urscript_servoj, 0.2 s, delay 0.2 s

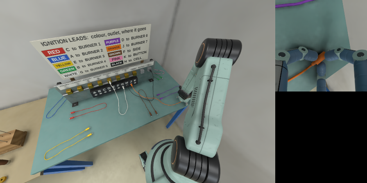R joints 43 43 122 36 -21 56, 315 -404 826, 16 -51 -85, -71 -65 26, 16, tips 0 -16 132, 14 8 132, -13 8 132. Torso joints 301. Base. Camera 40 182 1547, 57 -24 -78, -38 -92 0
servoj([0.7418, 0.7582, 2.1243, 0.6205, -0.3688, 0.9734])
rq_move(227)
set_thumb([0.000, -0.016, 0.132])
set_index([0.014, 0.008, 0.132])
set_middle([-0.013, 0.008, 0.132])
set_torso([0.301])
set_base([0.000, 0.000, 0.0000])

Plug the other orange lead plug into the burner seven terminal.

servoj([0.7433, 0.7377, 2.1316, 0.6469, -0.3600, 0.9432])
rq_move(242)
set_thumb([0.000, -0.012, 0.131])
set_index([0.008, 0.005, 0.130])
set_middle([-0.008, 0.004, 0.130])
